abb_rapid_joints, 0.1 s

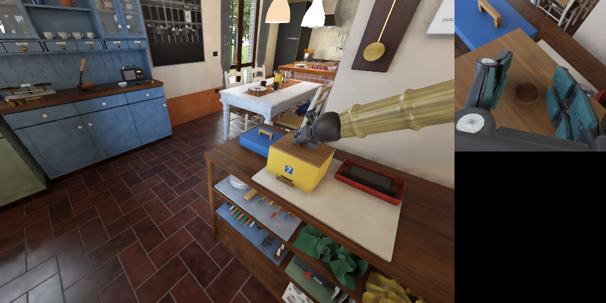R joints 140 24 39 114 58 37 99, 833 -52 188, 78 15 -61, 18 -98 0, 56. Torso joints 534. Base. Camera 134 30 542, 78 29 -55, 35 -94 0
MoveAbsJ [140.3,24.0,39.1,113.8,57.8,36.9,98.9], vmax, fine, tool0;
g_MoveTo 56.4;
Set_torso [534.5];
Set_base [0.0,0.0,0.0];

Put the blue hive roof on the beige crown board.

MoveAbsJ [141.4,24.1,39.0,114.1,59.2,36.7,98.0], vmax, fine, tool0;
